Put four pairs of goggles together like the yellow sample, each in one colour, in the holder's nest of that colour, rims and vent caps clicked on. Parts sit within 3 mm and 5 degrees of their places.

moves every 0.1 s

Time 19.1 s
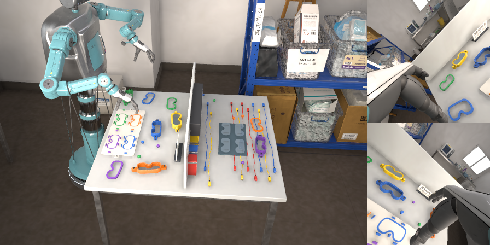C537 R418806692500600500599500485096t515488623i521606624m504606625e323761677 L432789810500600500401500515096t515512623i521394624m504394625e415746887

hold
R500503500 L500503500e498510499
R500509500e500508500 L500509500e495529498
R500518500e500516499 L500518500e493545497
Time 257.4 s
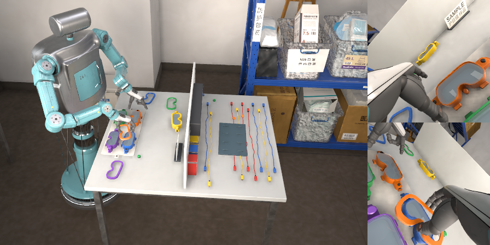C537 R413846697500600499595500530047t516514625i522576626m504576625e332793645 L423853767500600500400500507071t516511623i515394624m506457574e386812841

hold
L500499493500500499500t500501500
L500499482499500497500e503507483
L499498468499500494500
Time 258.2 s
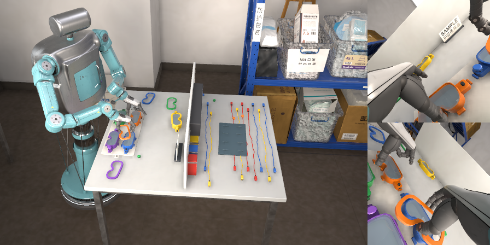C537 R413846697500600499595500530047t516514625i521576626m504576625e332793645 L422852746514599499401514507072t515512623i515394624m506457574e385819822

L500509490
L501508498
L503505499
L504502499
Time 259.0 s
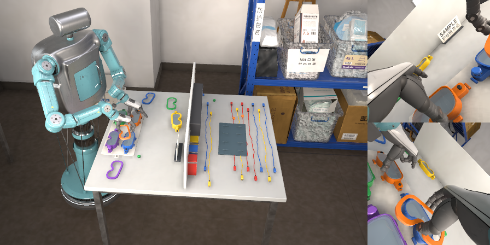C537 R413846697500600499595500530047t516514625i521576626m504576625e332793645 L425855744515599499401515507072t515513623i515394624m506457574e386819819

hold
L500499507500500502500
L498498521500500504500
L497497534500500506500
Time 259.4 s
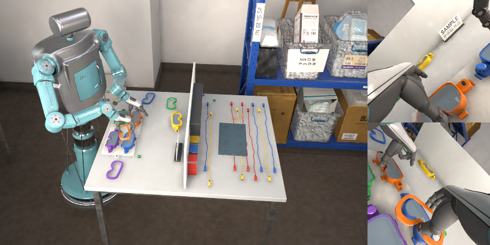C537 R413846697500600499595500530047t516514625i521576626m504576625e332793645 L425854749511599499401511507072t515513623i515394624m506457574e387818823

L496496542501500508500
L496496542501500508500
L496496536501500507500e503484536
L498497525e504487525
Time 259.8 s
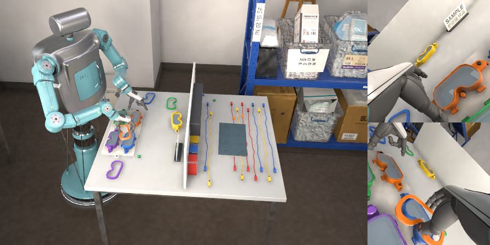C537 R413846697500600499595500530047t516514625i521576626m504576625e332793645 L423853765501600500400501508072t515513623i515394624m506457574e387813838

L499499511500500502500e502494511
hold
L500500500
hold
hold
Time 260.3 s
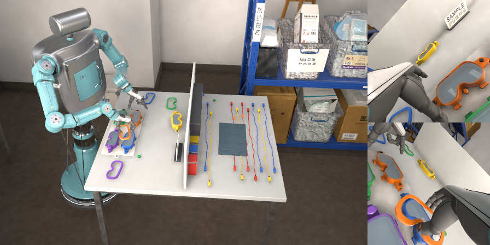C537 R413846697500600499595500530047t516514625i521576626m504576625e332793645 L423853767500600500400500508072t515513623i515394624m506457574e387811842

hold
L503499489500500498500
L506498478500500495500
L509498468500500492500
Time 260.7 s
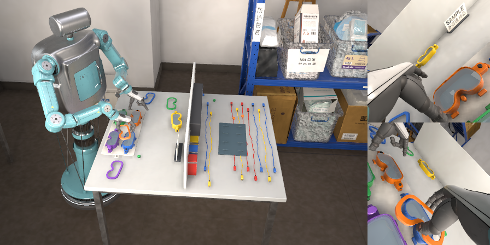C537 R413846697500600499595500530047t516514625i521576626m504576625e332793645 L425852761504600500400504507072t515513623i515394624m506457574e387813837

L510498463500500490500
L508501468500500492500
L505505479500500495500
Rt500512498i499493498m501495499 L503509490499501497500
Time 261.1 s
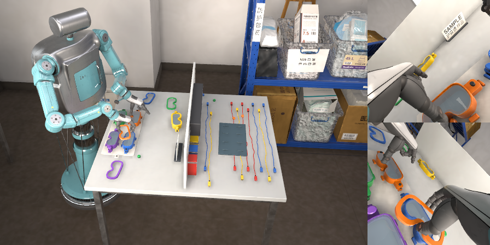C537 R413846697500600499595500530047t515514625i521576626m504576625e332793645 L428853749514599500401514507072t515513623i515394624m506457574e388817825

L501509497
L502507499
L503502498
L504500497
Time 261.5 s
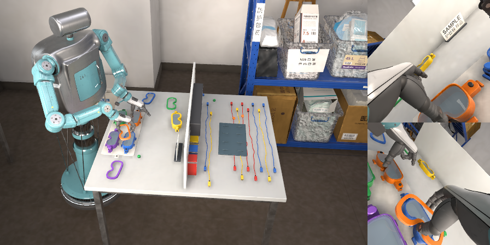C537 R413846697500600499595500530046t515514624i521575625m505576625e332793645 L429855749515599499401515508072t515513623i515394624m506457574e387817824

L504500498
L505500498
L505500498
L503500498t500498501
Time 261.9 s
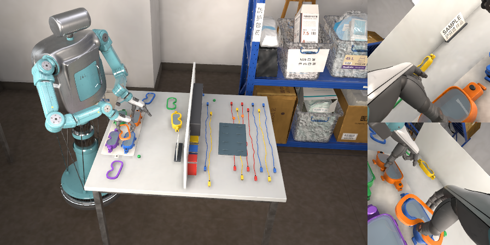C537 R413846697500600499595500530046t515514624i521575625m505576625e332793645 L430855748515599499401515508075t515516622i515394624m506457574e388817823

L501500500500499500500
L496498510500499502500t501495502
L491497522500499505500t501494502e500495520
L487496533501499507500t501497501e499491530
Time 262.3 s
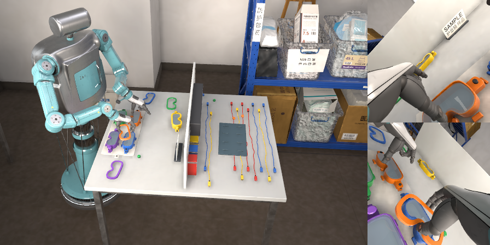C537 R413846697500600499595500530046t515514624i521575625m505576625e332793645 L428855754510599499401510507070t515510624i515394624m506457574e388817827

L486495537501498508500t500501500
L487495533501498508500
L489497525501499506500
L494498514
